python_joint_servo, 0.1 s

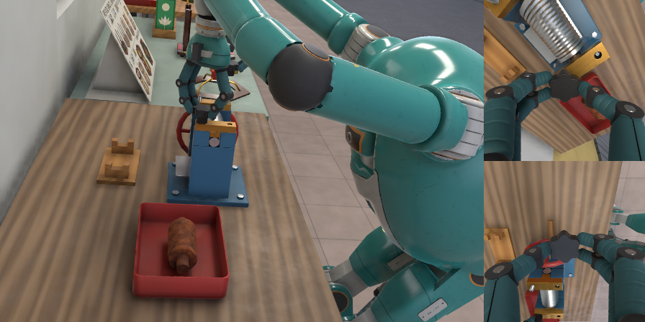R joints 131 78 -69 115 116 -101 -113, 430 -187 227, 0 1 -100, -100 -5 -1, 30, tips 0 -24 144, 12 23 145, -12 23 146. L joints 128 50 -68 92 -75 103 -148, 504 58 204, 1 0 -100, -75 66 0, 30, tips 0 24 145, 12 -23 146, -12 -22 146. Torso joints 353. Base. Camera 580 1059 590, -15 -89 -44, -99 10 12
right.servo_j([2.282, 1.359, -1.204, 2.001, 2.027, -1.767, -1.966])
right.gripper.move(0.030)
right.move_thumb(0.000, -0.024, 0.144)
right.move_index(0.012, 0.023, 0.145)
right.move_middle(-0.012, 0.023, 0.146)
left.servo_j([2.237, 0.879, -1.180, 1.609, -1.308, 1.795, -2.589])
left.gripper.move(0.030)
left.move_thumb(0.000, 0.024, 0.145)
left.move_index(0.012, -0.023, 0.146)
left.move_middle(-0.012, -0.022, 0.146)
torso.move(0.353)
base.move(0.000, 0.000, 0.000)

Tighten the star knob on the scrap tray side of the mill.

right.servo_j([2.281, 1.356, -1.206, 1.997, 2.025, -1.767, -1.967])
right.gripper.move(0.015)
right.move_thumb(0.000, 0.005, 0.132)
right.move_index(0.012, -0.002, 0.135)
right.move_middle(-0.012, -0.002, 0.137)
left.servo_j([2.222, 0.871, -1.161, 1.597, -1.316, 1.809, -2.767])
left.gripper.move(0.013)
left.move_thumb(0.000, -0.005, 0.132)
left.move_index(0.012, 0.002, 0.136)
left.move_middle(-0.012, 0.002, 0.137)
